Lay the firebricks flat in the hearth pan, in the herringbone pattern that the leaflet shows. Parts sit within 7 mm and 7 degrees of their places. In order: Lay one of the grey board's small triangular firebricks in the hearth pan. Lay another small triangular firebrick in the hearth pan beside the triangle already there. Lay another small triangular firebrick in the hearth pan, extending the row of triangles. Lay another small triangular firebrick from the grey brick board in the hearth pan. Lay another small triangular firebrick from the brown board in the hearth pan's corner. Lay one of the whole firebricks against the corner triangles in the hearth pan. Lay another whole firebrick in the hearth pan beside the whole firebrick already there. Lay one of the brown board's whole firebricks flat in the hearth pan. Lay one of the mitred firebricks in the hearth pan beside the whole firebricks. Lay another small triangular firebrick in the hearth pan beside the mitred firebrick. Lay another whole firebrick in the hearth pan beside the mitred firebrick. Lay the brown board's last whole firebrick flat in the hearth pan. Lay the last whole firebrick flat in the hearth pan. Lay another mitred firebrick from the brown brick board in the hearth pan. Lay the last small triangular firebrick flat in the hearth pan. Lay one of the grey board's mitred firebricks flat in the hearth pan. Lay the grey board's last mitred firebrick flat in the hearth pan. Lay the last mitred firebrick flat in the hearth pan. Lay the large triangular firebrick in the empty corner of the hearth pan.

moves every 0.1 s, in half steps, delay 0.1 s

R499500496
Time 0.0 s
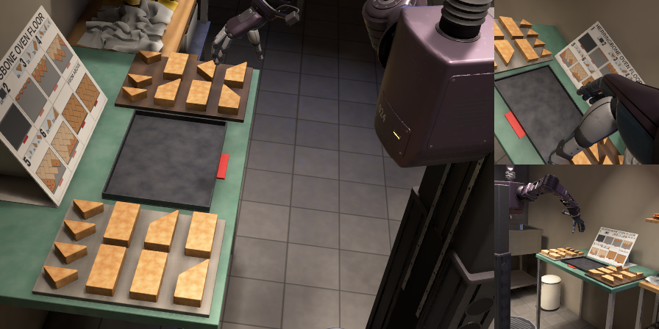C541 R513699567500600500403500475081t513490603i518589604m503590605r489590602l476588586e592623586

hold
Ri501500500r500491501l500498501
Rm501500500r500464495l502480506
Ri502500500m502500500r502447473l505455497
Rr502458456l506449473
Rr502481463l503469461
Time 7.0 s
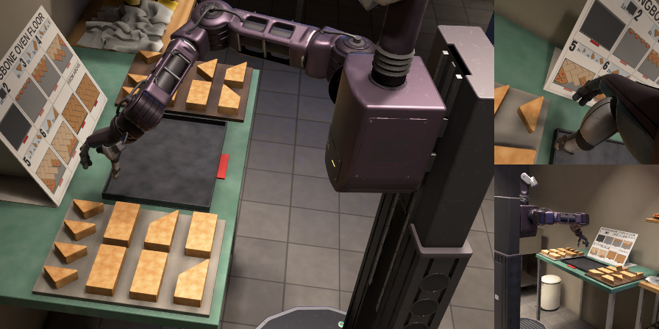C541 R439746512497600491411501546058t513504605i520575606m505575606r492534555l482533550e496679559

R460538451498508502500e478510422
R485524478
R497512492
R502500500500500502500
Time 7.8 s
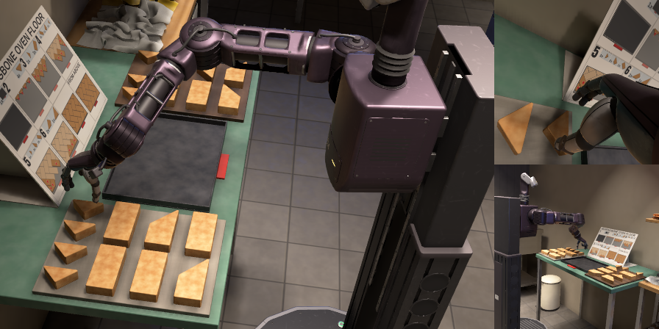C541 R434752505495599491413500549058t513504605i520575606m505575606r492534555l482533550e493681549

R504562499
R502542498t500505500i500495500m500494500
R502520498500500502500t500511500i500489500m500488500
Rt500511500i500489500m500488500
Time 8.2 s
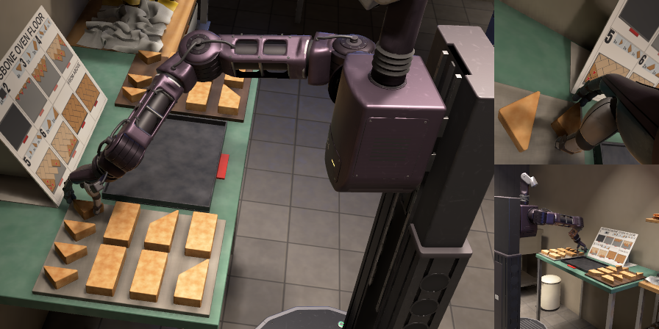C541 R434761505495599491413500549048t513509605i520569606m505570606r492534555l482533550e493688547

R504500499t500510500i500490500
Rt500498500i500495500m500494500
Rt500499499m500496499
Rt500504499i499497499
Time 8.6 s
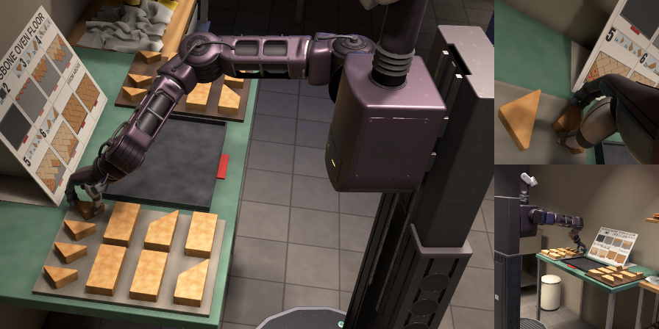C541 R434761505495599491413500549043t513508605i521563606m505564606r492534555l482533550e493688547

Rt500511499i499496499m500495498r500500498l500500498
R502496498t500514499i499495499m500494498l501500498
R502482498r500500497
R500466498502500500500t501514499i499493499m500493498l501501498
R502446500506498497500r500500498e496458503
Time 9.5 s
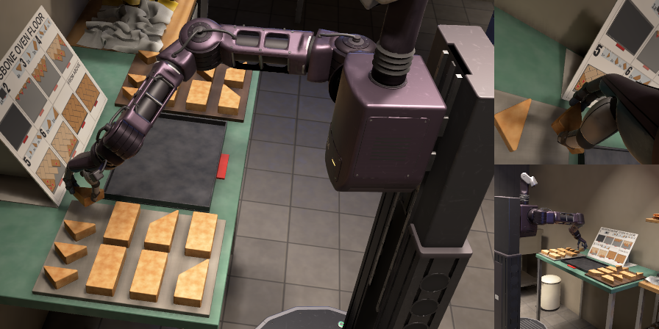C541 R434750508498600497410499544039t513511605i521562605m504563605r492533550l482533546e494679552

R525498597506446497500
R528496609502440500500r500501498l500501499
R531498611500438500500
R531498613500438500500
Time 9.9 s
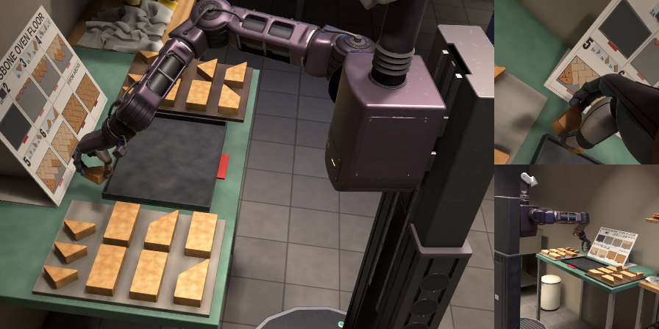C541 R438750527500600501401500511038t513511605i521562605m504563605r492534548l482534544e503676574

R531498611500438498500
R530500605500440498500r499501499l500501499
R527498597500444500500e560500562
R524498594500448500500
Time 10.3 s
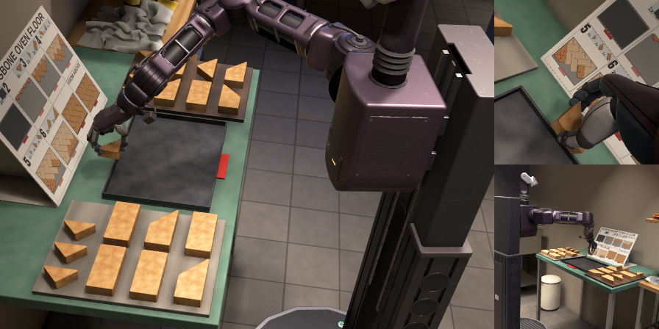C541 R443750547501600500404501472038t513511605i521562605m504563605r492535547l482535543e515674590

R521498590502450500500
R521496588502450500500e552544537
R524498595500446500500
R527500603500440500500
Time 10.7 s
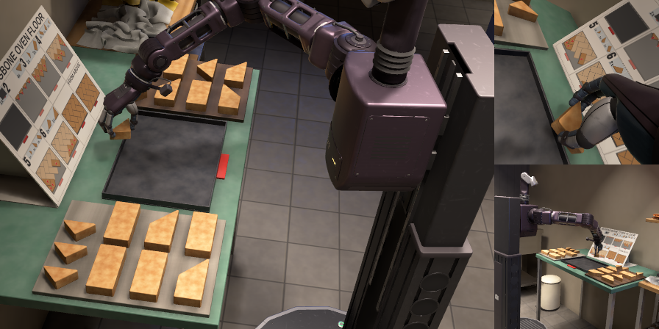C541 R447750564501600501417501444038t513512605i521562605m504563605r491535547l482535543e524681598

R527502603500440502500
R526508591500444502500
R520514570500456500500
R513518545500470500500
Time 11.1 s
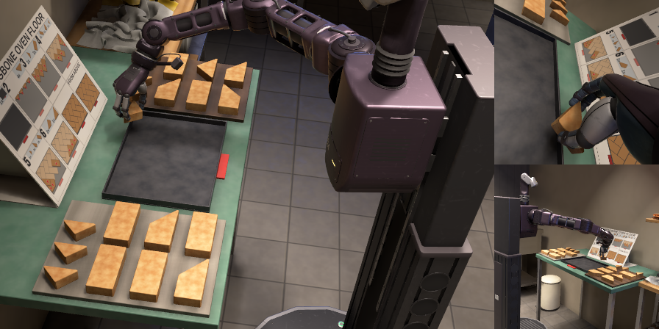C541 R451751584500600501443500418038t513512605i521562605m504563605r491535547l482535543e525687597

R507512519
R503504506
R502498500
hold
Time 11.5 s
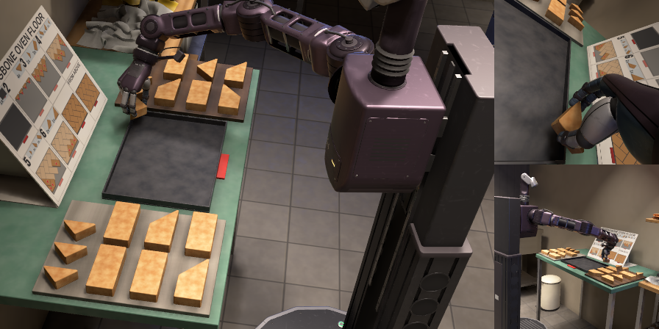C541 R452753588500600500451500413038t513512605i521562605m504563605r491535547l482535543e523689596

hold
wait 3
R503498495
R503498495500498500500
hold
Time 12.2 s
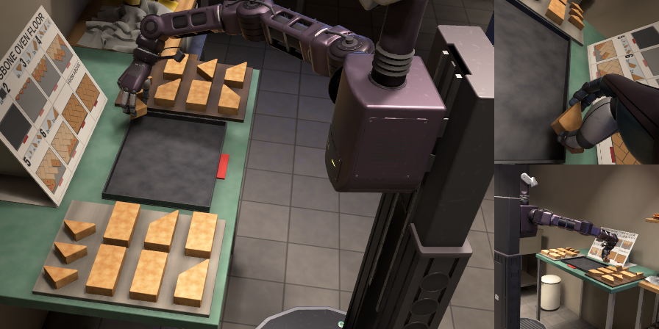C541 R452753588500600501450500413038t513512605i521562605m504563605r491535547l482535543e523689596

hold
hold
R500516500499508496500
R498532500501512492500
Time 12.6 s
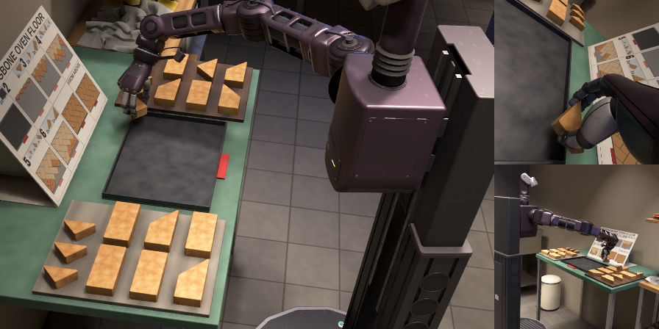C541 R452754588501600500450501413038t513512605i521562605m504563605r491535547l482535543e523689595

R500536500501512494500
R500528498500506498500
R502520500497502505500
R502516500491500509500
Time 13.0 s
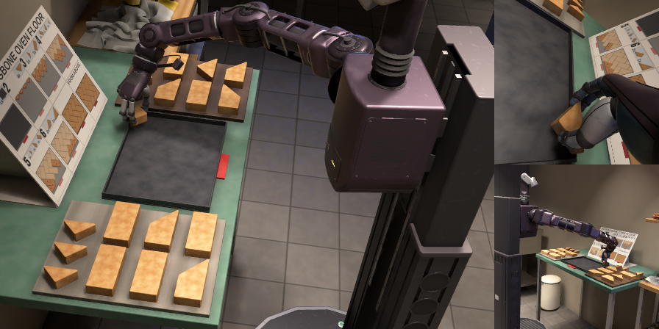C541 R452760588503600500446501416038t513512605i521562605m504563605r491535547l482535543e521693593

R502510502488500516500
R504506501487500518500r500501500
R504502501492500513500t500508499i499498499m501497499r500500501l500500501
Rt500501500i499505500m501504500r500499505l501498504
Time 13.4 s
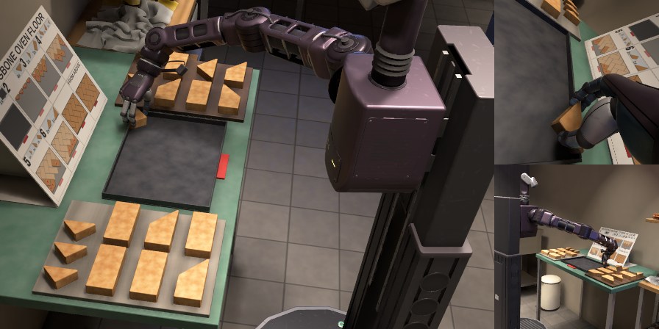C541 R452762588494599492446490416039t513511605i521562605m504563605r491536547l482535543e524696594

Rt500496500i499509500m501509500r500497505l501497505
Rt500495500i499509500m501508500r500499506l501498505
Rt500495500i499508500m501507500
R502498498i499505500m500503500r500501503l500500502
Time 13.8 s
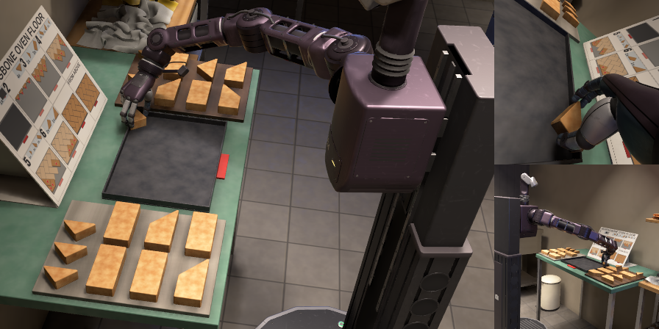C541 R452762588493599492446489416052t513507605i520572605m505572605r491534554l482533549e524696594

Rt500499500m500501500
Ri500499500m500499500r500500501l500500501
Ri500498500
Ri500498500
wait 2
R502482498
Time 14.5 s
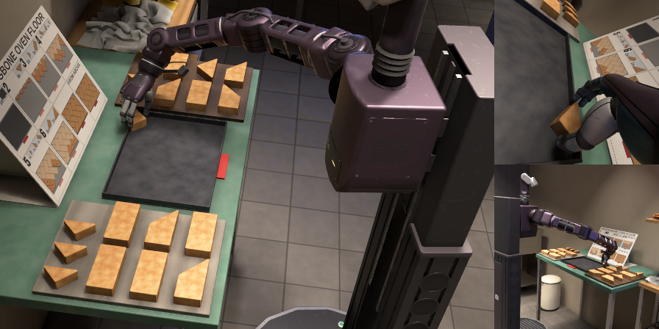C541 R452762588493599492446489416054t513506605i520573605m505572605r491534556l482533550e524696595

R502466498
R500444502503506495500
R499438506507514493500t500497500i500502500m500503500
R496450515510530488500
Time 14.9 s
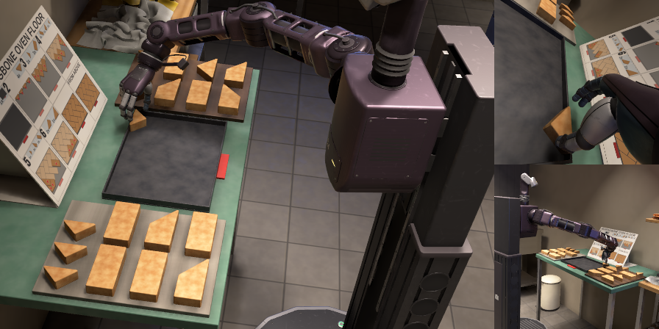C541 R452753589496600495441493419056t513505605i520574605m505574605r491534556l482533550e526691597

R493472523508544489500
R491490532507556491500e516476514
R489496538503562495500e518478513
R489498538502564498500
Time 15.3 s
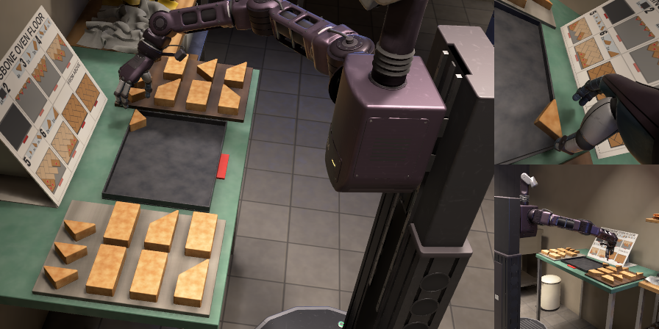C541 R450751596501600500416500445059t513504605i520574605m505575605r491534556l482533550e529686600

R489498538500564500500
R489498536500564500500
R489498538500564500500
R491498538500566500500
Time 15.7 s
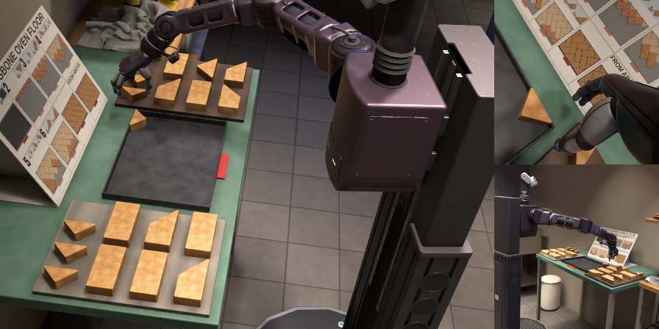C541 R448751602501600499402501478059t513503605i520574605m505575605r491534556l482533550e532683602

R491500538500564500500
R489498538500566500500
R489498538500564500500e478484491
R489498536500562500500
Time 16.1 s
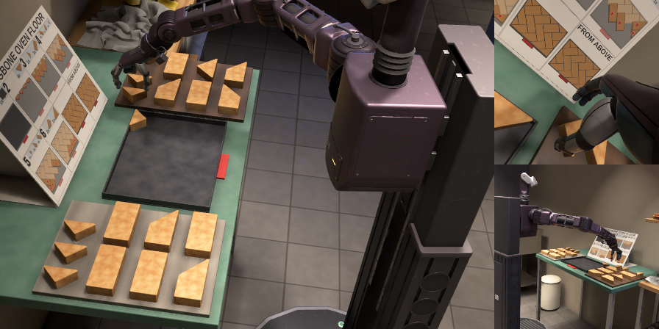C541 R446751610501600499402501519059t513503605i520574605m505575605r491534556l482533550e530681601

R491498532500556502500
R493498523500544500500
R496498517502530500500
hold
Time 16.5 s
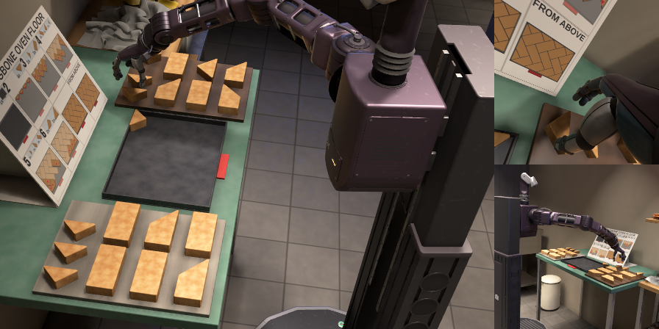C541 R444751615500600499412501547059t513503605i520574605m505575605r491534556l482533550e527680599

hold
hold
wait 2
R504526499
R506550501
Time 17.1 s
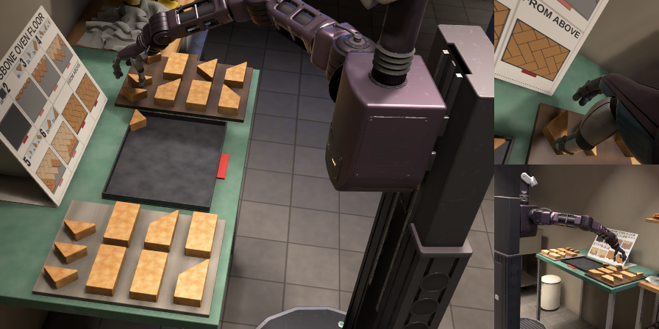C541 R444751615500600499413501549059t513503605i520574605m505575605r491534556l482533550e526680599

R506558501
R502542500t500505500i500494500m500494500
R502522498t500511500i500488500m500488500
Ri500488500m500488500
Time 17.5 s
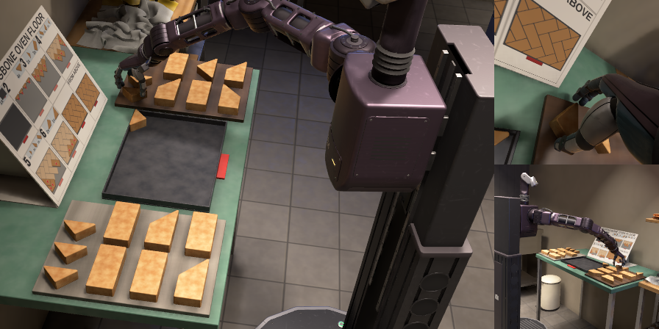C541 R444760616501600499413501549053t513506605i520571605m505572605r491534556l482533550e524684597

Rt500510500i500493500m500490500
Rt500497500i500494500m500494500
Rt500499499i500499499m500499499
Rt500505499i499497499m500497498r500500499l500500499
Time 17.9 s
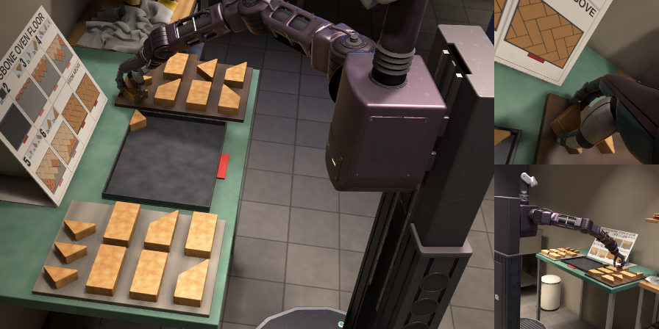C541 R444761616500600499413501549043t513508605i521563606m505564606r491534556l482533550e524685597

Rt501512499i499496499m500496498r500500497l500500498
R502494498t501514499i499494499m500494498l501500498
R502482498m500495499l501501498
R502466498t500513499i499493499m500493499r500500498l501501498
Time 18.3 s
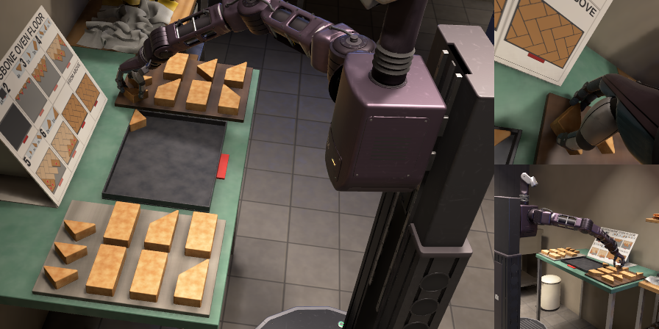C541 R444760616500600499413501549040t513510604i520563605m505563605r492534553l482533548e524684597

R503448495r500500498
R503440493500496502500r500500498l500500498
R503452481500484502500r500500498l500500498
R505474469500472500500
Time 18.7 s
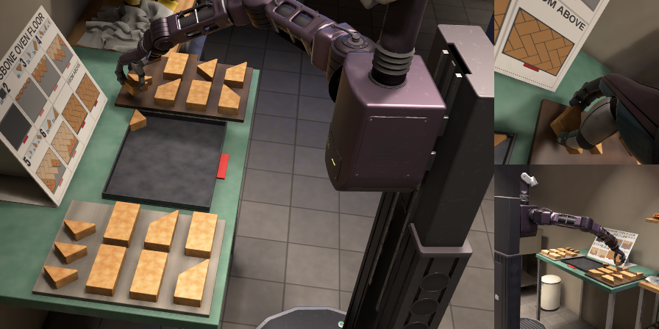C541 R444752615500600500412500547039t512511605i521562605m504563605r492534551l482533546e528680600

R507490452500456500500r500501498l500500498
R508496442500446500500e518494510
R510498434500440500500e509494507
R510498432500438500500r500501498l500501499
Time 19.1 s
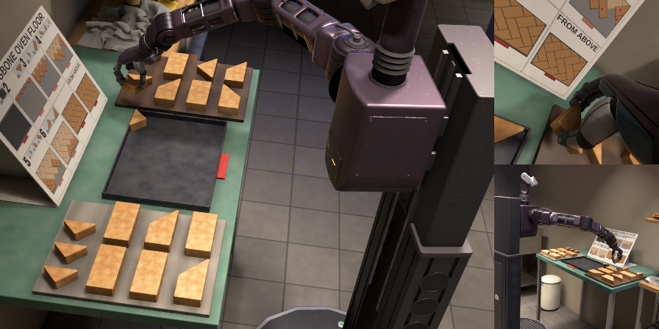C541 R446750605500600500401500516039t512511605i521562605m504563605r492535549l482533544e531679602

R510498432500438500500
R510498430500438500500
R508498432500438500500
R508498432500436500500
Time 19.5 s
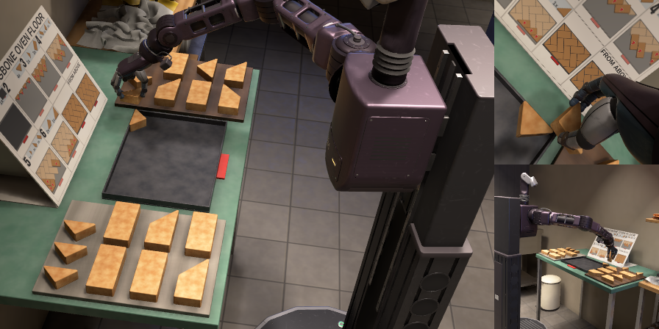C541 R447750593500600500403500476039t512511605i521562605m504563605r492535547l482534543e531680602

R510498432500436500500
R510498432500436500500
R510498432500438500500
R508500432500438500500
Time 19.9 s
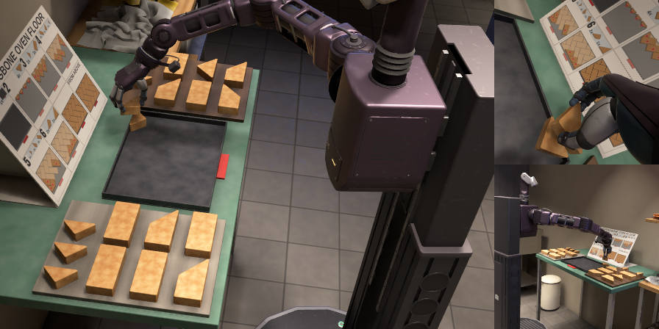C541 R449750581500600500420500439039t512511605i521562605m504563605r492535547l482534543e528683600

R509502436500442500500
R507508440500446500500
R506514457500460500500e473512480
R504516469500472500500e479508483
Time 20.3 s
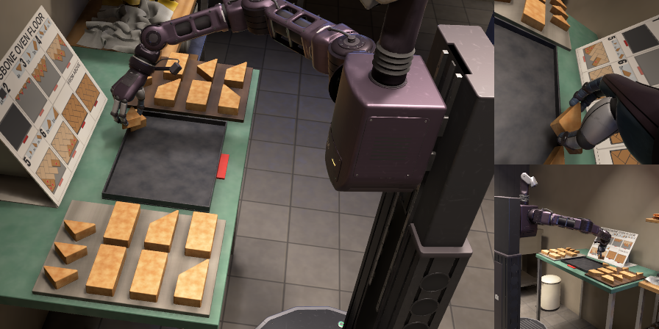C541 R450751570500600500445500416039t512511605i521562605m504563605r492535547l482534543e523686596

R504510485
R503504493
hold
R502498498
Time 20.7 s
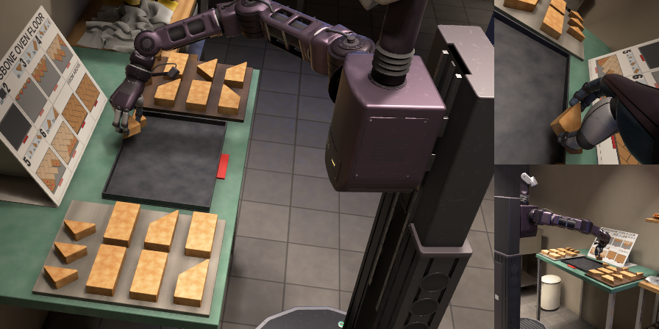C541 R451753568500600500450500413039t512511605i521562605m504563605r492535547l482534543e522687595

hold
R502502498502502502500
R501512496507506503500
R501520494507508505500
R501522494505506503500
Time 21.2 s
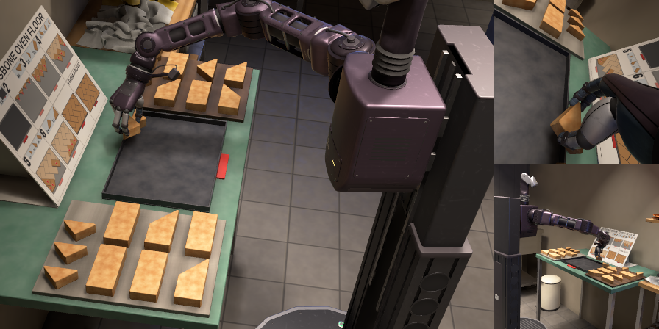C541 R450755568499600502448501414039t512511605i521562605m504563605r492535547l482534543e522687595

R502522498
R502522498
R502520498500500502500
R500520498497500505500
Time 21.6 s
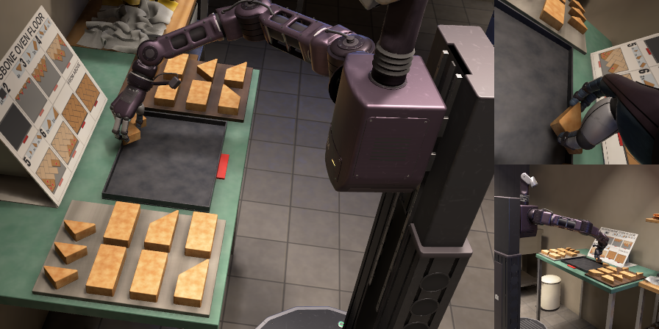C541 R450759568498600503447502415039t512511605i521562605m504563605r492535547l482534543e522689595

R500516500493500509500
R500510500492500511500
R502504502493500509500t501511499i499496500m501495499
Rt501505499i499501500m501501499r500499503l500499503
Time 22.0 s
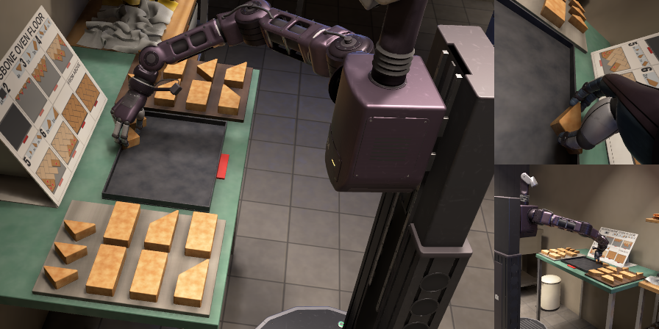C541 R450762568492600499447495415039t512511605i521562605m504563605r492535547l482534543e523692595

R502498500498500502500t500498500i499508500m501507500r500498507l501499506
R502498498t500496500i499509500m501508500l500499504
Rt500495500i499509500m501507500
Ri499506500m501505500r500500502l500500501
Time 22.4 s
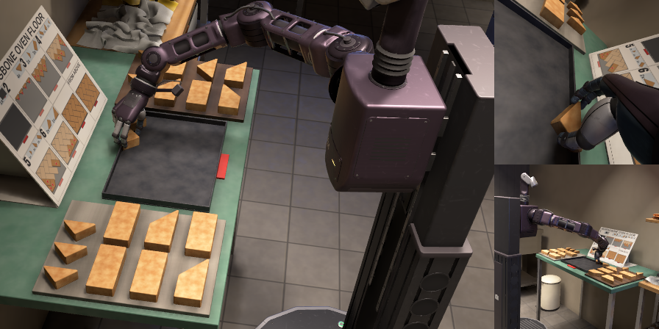C541 R450762568491600498447494415049t513509605i520570605m505570605r492533553l482533548e524692596

Rt500499500i500502500m500502500l501499502
Ri500499500m500499500r500500501l500500501
Rm500499500l500500501
Rl500500501
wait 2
R502484498
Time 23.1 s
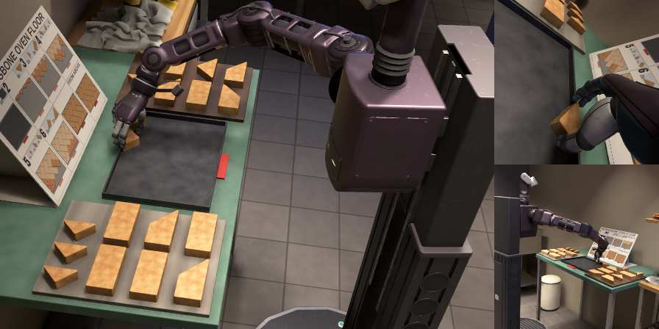C541 R450762568491600498447494415053t512507605i520572605m506572605r492533555l482533550e524692596

R501466496502502498500
R498446484501506494500
R493438467501514490500t500497500i500503500m500503500e490456501
R486452433500530488500e476454491
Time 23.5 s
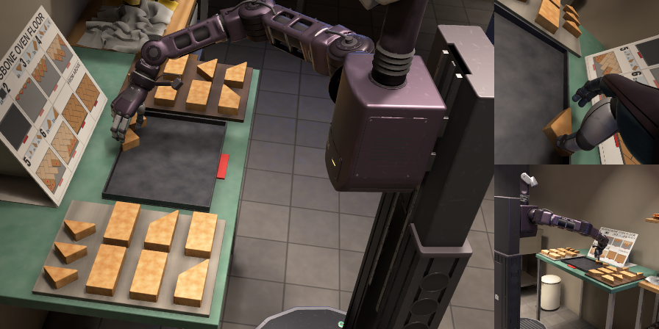C541 R449753564496600499442496419056t512505605i520574605m506574605r492533555l482533550e524688597

R478472404500544486500i500502500e467454479
R475490388499552490500
R475496388497552494500
R480498390495552497500e444466452
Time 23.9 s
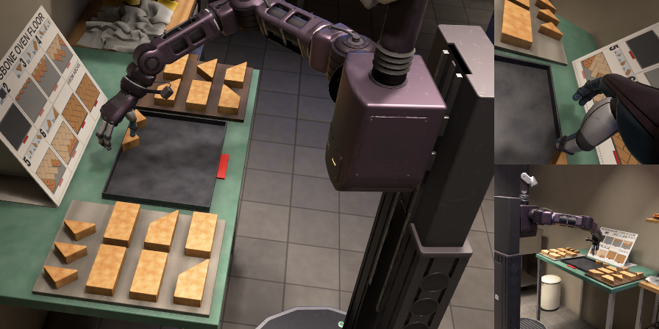C541 R446751547501600499422500437059t512504605i520575605m506575605r492533555l482533550e516679591

R480498390495550497500
R478498390496552499500
R475498382496556501500
R471498373496562501500e445546417
